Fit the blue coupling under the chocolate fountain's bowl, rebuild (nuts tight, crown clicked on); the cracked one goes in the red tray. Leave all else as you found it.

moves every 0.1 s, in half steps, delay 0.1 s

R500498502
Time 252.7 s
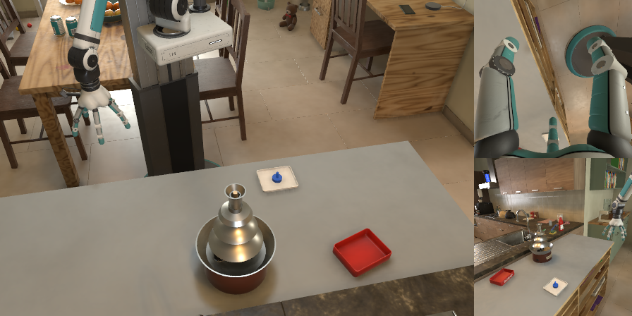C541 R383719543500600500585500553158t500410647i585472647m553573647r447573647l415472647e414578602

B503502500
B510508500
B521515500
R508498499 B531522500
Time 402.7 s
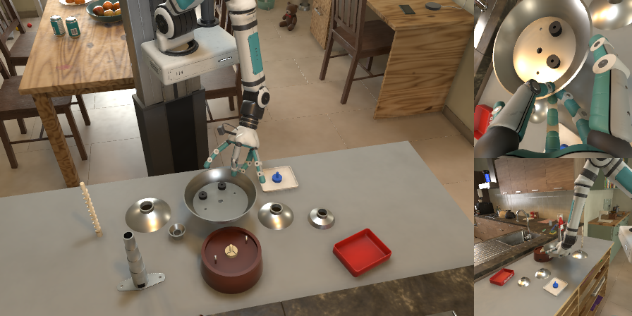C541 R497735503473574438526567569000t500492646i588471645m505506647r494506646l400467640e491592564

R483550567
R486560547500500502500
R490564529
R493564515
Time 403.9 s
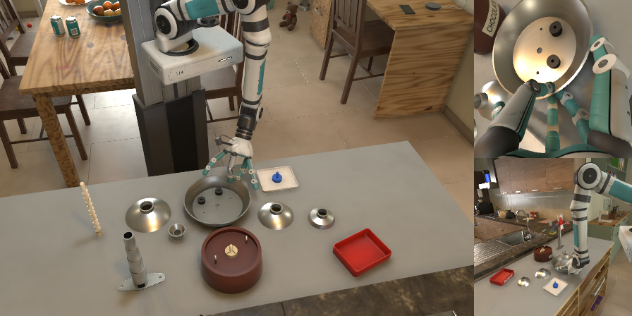C541 R493762520472574439525567570000t500492646i588471645m505506647r494506646l400467640e508614561

hold
hold
R496500500
hold
hold
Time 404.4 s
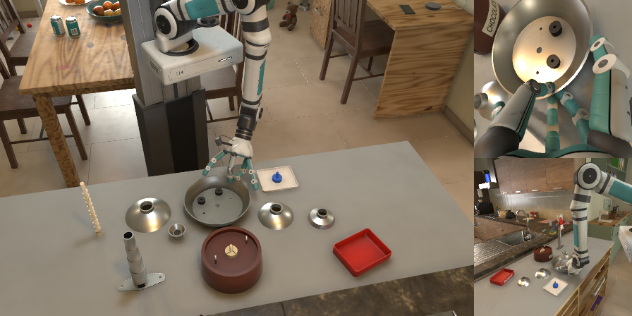C541 R493762520473574439525567570000t500492646i588471645m505506647r494506646l400467640e508614560

R498500500500500500500t500527478m483478478r517478479
Rt500510494m494492494r506492494
Rt500499500m500501500r500501500
Rm500501500
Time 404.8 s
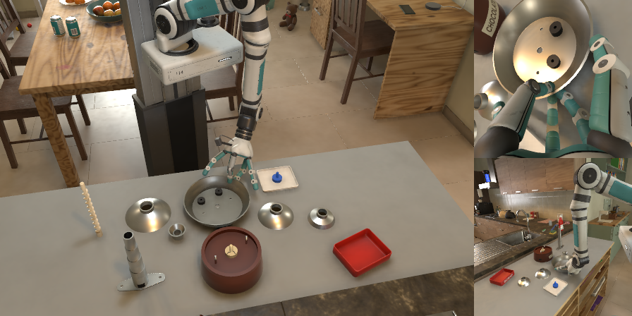C541 R493762520473574439525567570001t500491646i588471645m505506647r494506646l400467640e508614560

Rt500500499m500501500r500501500
Rt500500499m500501499
Rt500498499m501502499r499502499
Rt500494499i508497496m504506499r497505499l496499497
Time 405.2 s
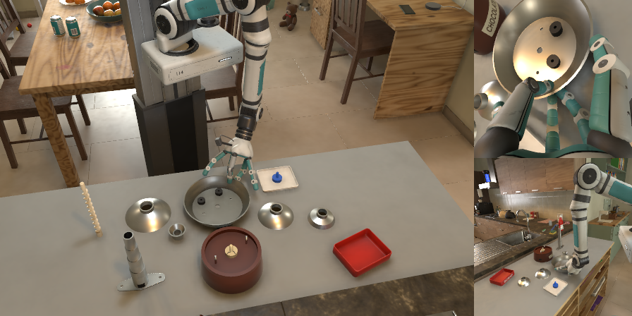C541 R493762520472574439525567570005t500489646i588471645m507508647r493508647l400467640e508614560

Rt500491500i513496493m504507500r497506500l493498495
Rt500494501i513496492
Rt500498501i513496491r498504501l493498494
Ri512496491l494498495
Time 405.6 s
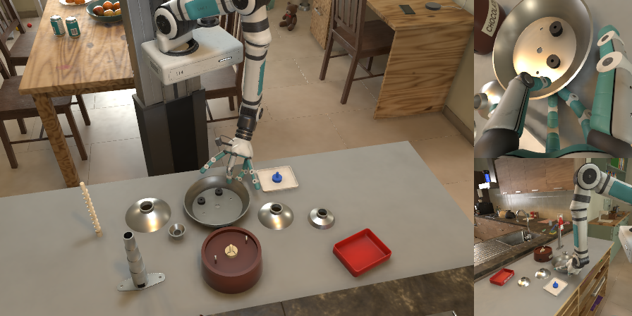C541 R494762520472574439525567570019t500481646i600467639m511514647r490513646l394466636e508614560

Rl494498494
Ri506498495
Ri504499497
hold
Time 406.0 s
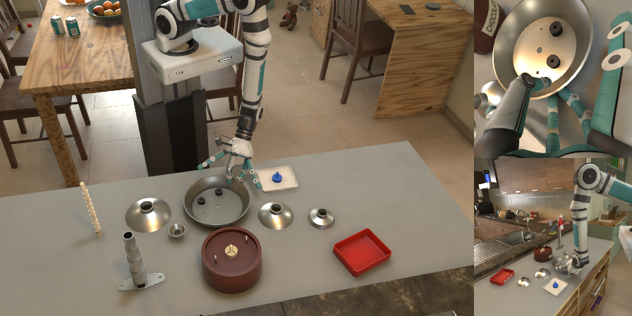C541 R493762520472574439525567570020t500482647i611464631m511515647r489515647l391465632e508614560

Rl498499498
R498496504t500498500m501501500r499501500
R503478514m501502500r499502500l495498496
R508456523500502498500m500501500r500501500l497499498
R506430504501508492500t500498500m501502500r499502500l496499496
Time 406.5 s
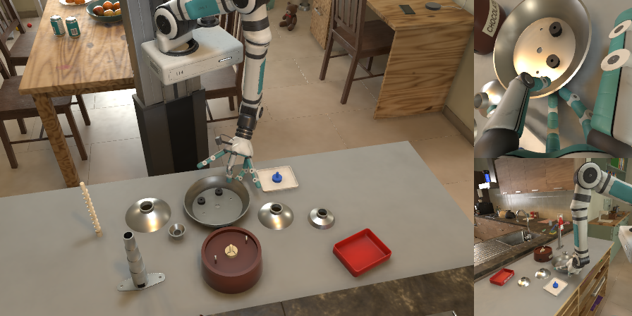C541 R494762521472574439525567570022t500481647i613463629m511515647r489515647l392465634e508612562

R500416476501518482500t500499500
R496432444502534470500
R498458424501548460500
R501474414501556456500l498499498
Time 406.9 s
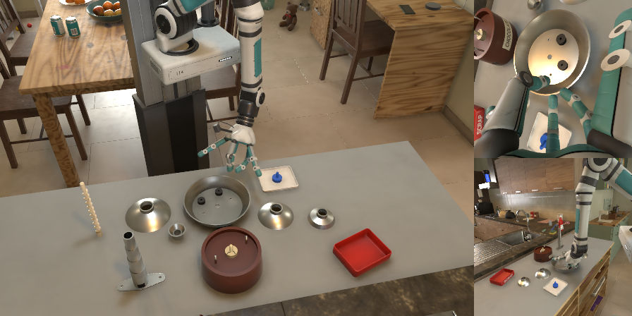C541 R495746517474578443543562565026t500479647i613463629m512517647r488517647l390464632e497597565

R501480414503558456500
R499482414503558458500
R497484415503558460500l496499496
R498484420505558464500
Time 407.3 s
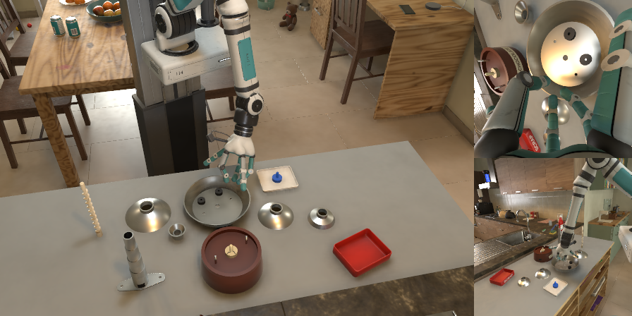C541 R495741498479587455583540538026t500479647i613463629m513517647r488517647l391464632e485593558

R498484422507558466500
R500484424506556470500l497499497
R500484426506556472500
R500486426508558473500
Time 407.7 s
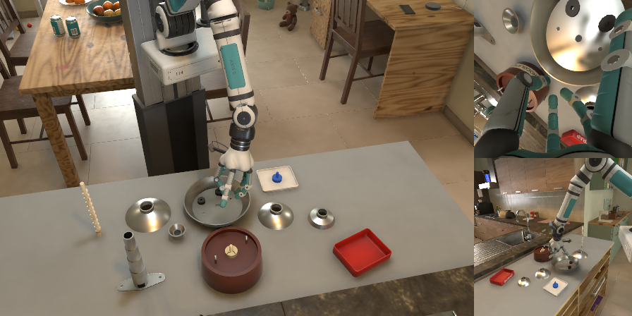C541 R495739483484592465598518503026t500479647i613463629m513517647r488517647l390464632e478595551

R498486420510562473500
R499484416512566475500l496499496
R499482416512568477500
R499484418514568481500
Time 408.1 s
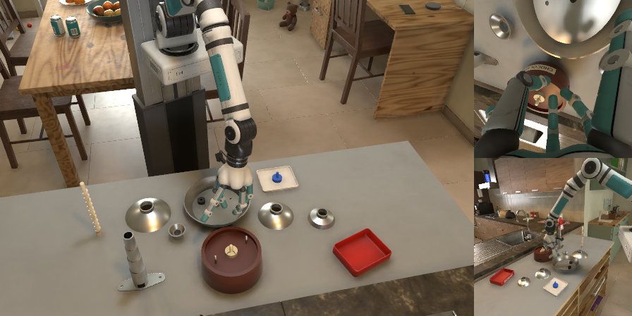C541 R495736463490597479589499453026t500479647i613463629m513517647r488517647l390464632e473602543

R499484416513568483500
R500486420513564485500
R500490428513558487500
R499498438511548491500
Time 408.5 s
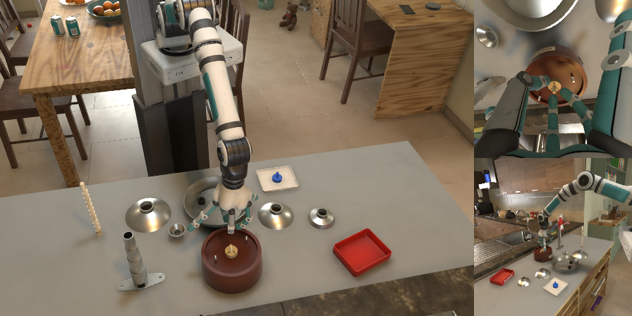C541 R495733446496600493554496416026t500479647i613463629m513517647r488517647l389464631e470616532

R499518460506532494500
R499530482502516498500
R498520494
hold
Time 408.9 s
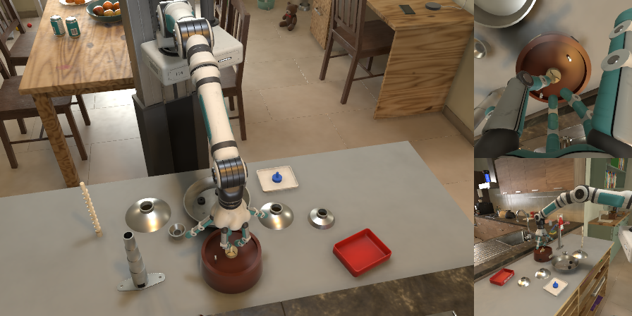C541 R495736437500600500531500405026t500479647i613463629m513517647r488517647l389464631e469632526

hold
hold
R500498502
hold
hold
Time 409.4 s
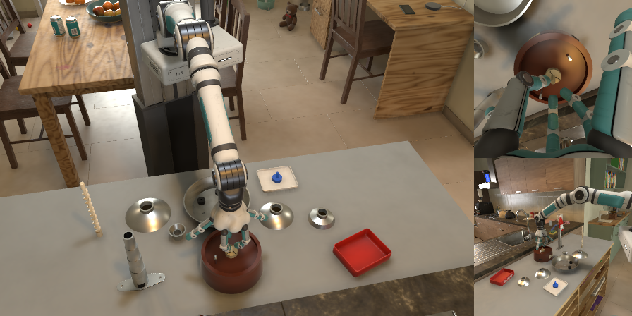C541 R495737436500600500530500405026t500479647i613463629m513517647r488517647l389464631e469633526

R502498504
hold
hold
hold
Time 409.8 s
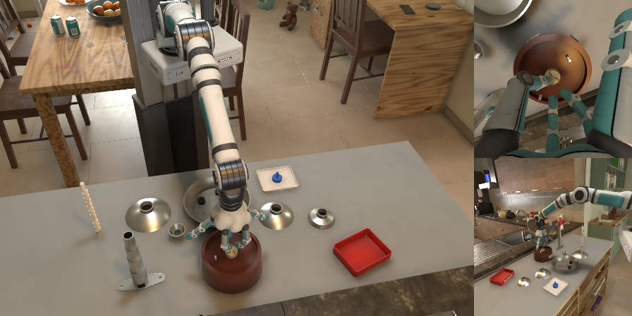C541 R496737436500600500530500405026t500479647i613463629m513517647r488517647l389464631e469633526

R496518502
R496536502500502498500t500502500m498498500r501498500l498499498
R496538502t500501499m499498499r501499499
R498528502500500500500t500505498i499500501m497496498r503496498l499499499
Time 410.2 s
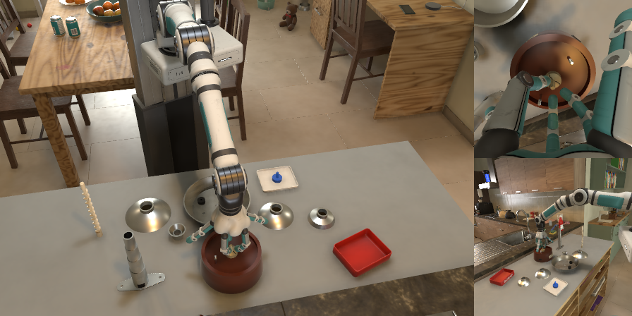C541 R495742436500600500529500404025t500480647i613463629m512517647r488517647l389464631e469635525

R498512502t500502500i499500500m499498500r502498500l498499498
Rt500502499m498498499r501498499
Rt500504498i497501502m497496498r502497498l501501501
Rt500501501i502499498m499498500r501499501l499500499
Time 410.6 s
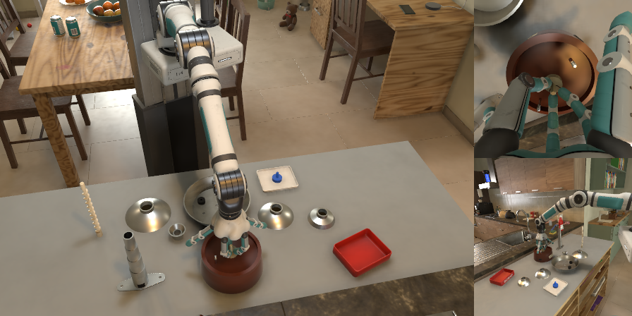C541 R495745436500600500529500404018t500483645i609464632m510514646r490514646l388463630e469638525

Rt500501502m498498501r501498502
Rt500501502m499498502r501499502
Rt500504500i504499496m498497500r503496500
Rt500505500m497496500r504495500
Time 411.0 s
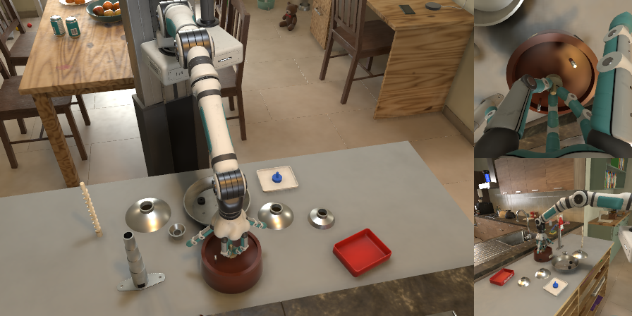C541 R495745436500600500529500404013t500485647i610464632m508511647r491512647l389464631e469638525

Rt500505500m497495500
Rt500505500m497496500r504495500
Rt500501499m498498499r502497499
Rt500505496i502499498m496496496r503495496l499500499
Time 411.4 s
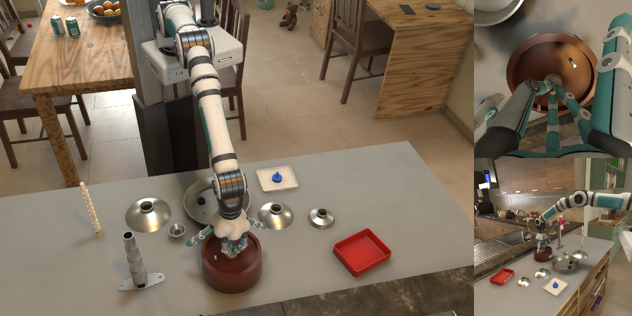C541 R495745436500600500529500404006t500489648i609464632m507509648r493509648l389464631e469638525

Rt500509494i499500501m495493494r505493494l502501502
R498500502t500511494i496502503m494492494r506492494l505502505
Rt500507496i494502505m496495496r504495496l507502506
Ri494502505l507502506
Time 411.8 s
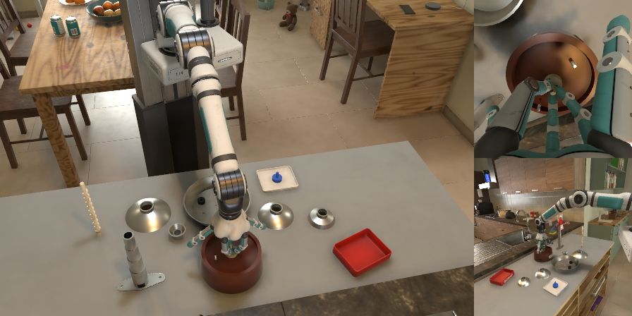C541 R495745436500600500529500404005t500489646i606465635m506508647r494508647l392465634e469638525

Ri494502505l506502504
Ri496501503l504501503
Rl504501502
Rl505501503
Rl503501502
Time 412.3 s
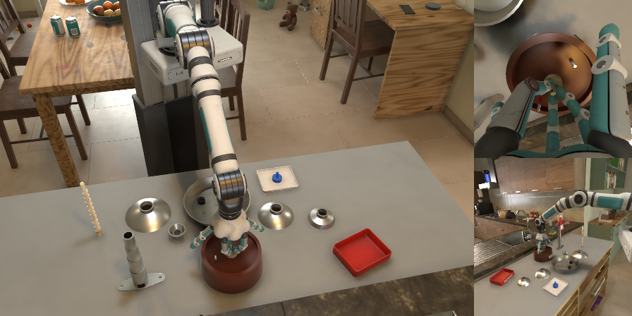C541 R495745436500600500529500404005t500489646i601467639m506509647r494508647l401468640e469638525

Ri499501501l504501502
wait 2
R498486502l503501502
R498472502l504501502
R498464502
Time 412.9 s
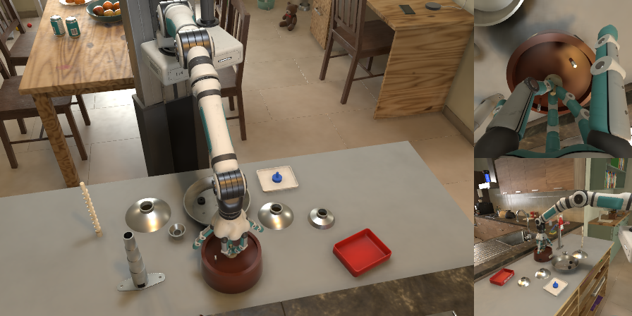C541 R495744436500600500529500404005t500489646i600468640m506508646r494508647l406469643e469638525

R498466504m496495497l501501500
R500478502l501501500
R500492502
Rl502500501
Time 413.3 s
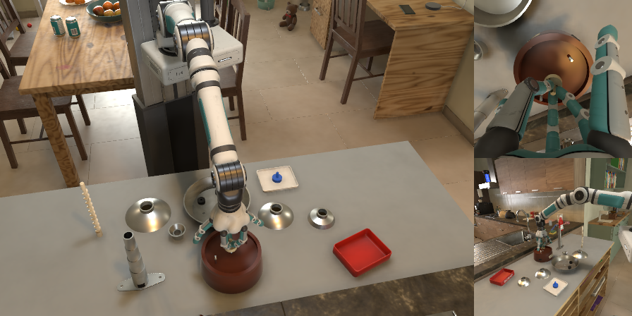C541 R495738436500600500529500404005t500489646i600468640m507509647r494509647l409471644e469633526

hold
R498494502
R496474498
R493454491498502500500
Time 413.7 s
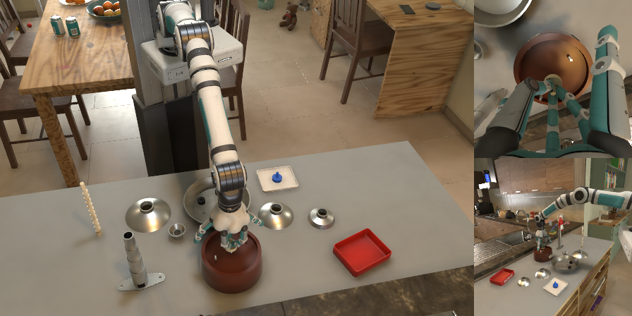C541 R495737436500600500529500404005t500489646i600468640m506509647r494509647l411471645e469633526

R484450473494504498500
R477458458490504497500
R477470458490504497500
R484480469494504498500
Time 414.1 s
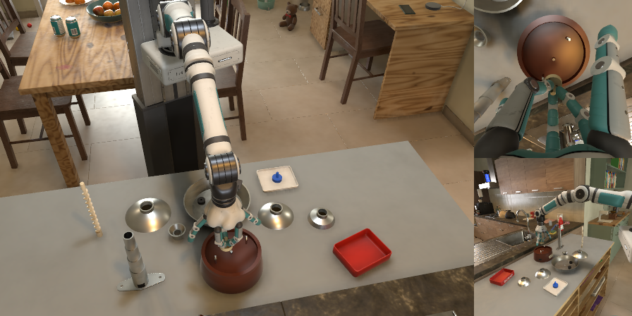C541 R492729430501600496527496404005t500489646i600468640m506509647r494509647l411471645e467631526

R491490485
R496496498498500500500
hold
hold
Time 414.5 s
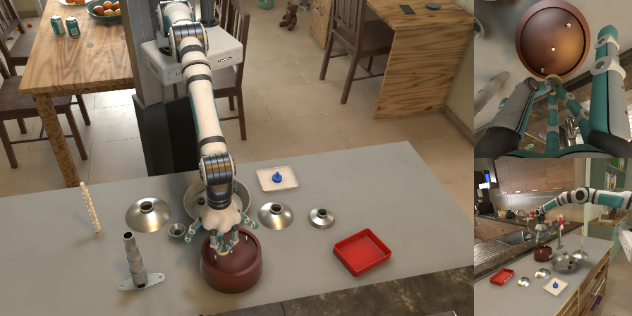C541 R490726425502600493526493404005t500489646i600468640m506509647r494509647l411471645e466633525

hold
B502505500
B505513500
B508522500
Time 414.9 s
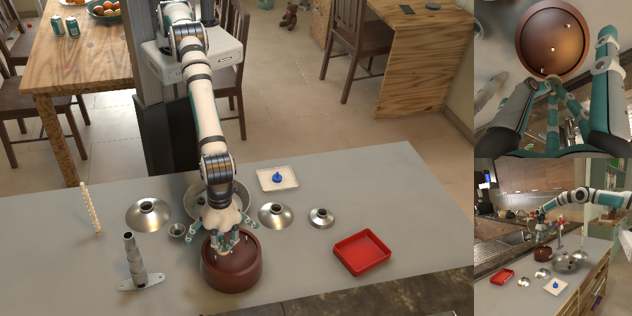C541 R491726426502600493526493404005t500489646i600468640m506509647r494509647l411471645e466633525

B511531500
B514539499
B517546499
B519552499
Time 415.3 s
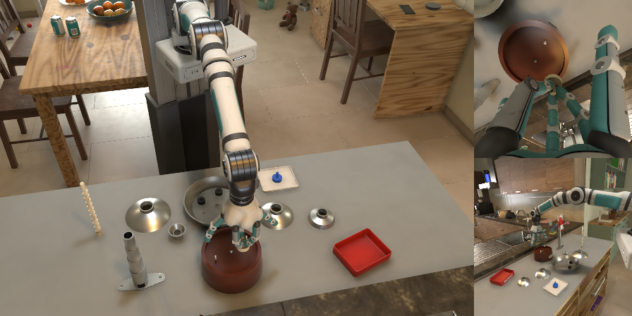C541 R506726429502600493526493404005t500489646i600468640m506509647r494509647l411471645e479633528

B521556499
B522560499
B523563500
B524564500
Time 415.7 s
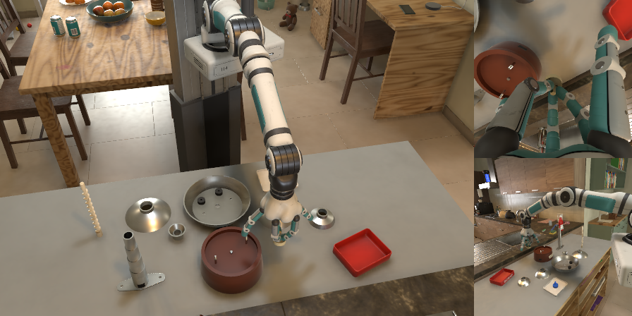C541 R528726433502600493525493404005t500489646i600468640m506509647r494509647l411471645e504633533

B524564499
B523563499
B522560499
B520556499
